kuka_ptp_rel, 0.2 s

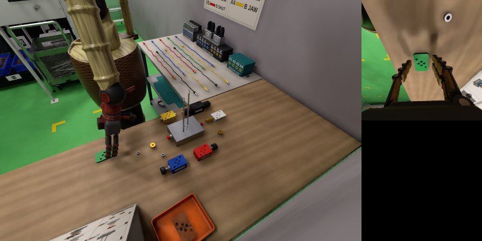R joints 23 16 62 83 -52 26 132, 440 -272 46, -9 -33 -94, 96 -27 1, 63. Torso joints 330. Base. Camera 937 -314 650, -48 46 -74, 69 72 0

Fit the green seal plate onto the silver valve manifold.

PTP_REL {A1 0.11, A2 1.08, A3 0.99, A4 -1.46, A5 -0.90, A6 -0.34, A7 0.90}
GRIP(37.9)
